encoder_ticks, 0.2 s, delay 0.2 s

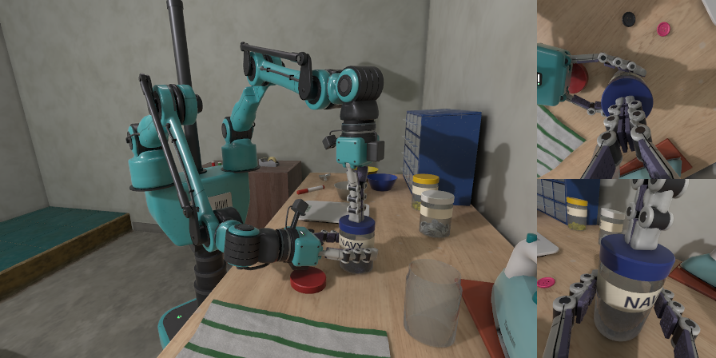R joints -2 74 145 78 70 94, 734 85 50, 30 93 -20, 95 -31 0, 68. L joints -8 56 105 0 90 -162, 732 80 125, 0 0 -100, -18 98 0, 0. Torso joints 204. Camera 1093 -366 349, -81 53 -25, 55 83 -6
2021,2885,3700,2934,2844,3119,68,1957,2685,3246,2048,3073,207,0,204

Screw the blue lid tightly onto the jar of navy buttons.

2022,2878,3703,2934,2845,3117,101,1957,2650,3168,2048,3070,208,1,203
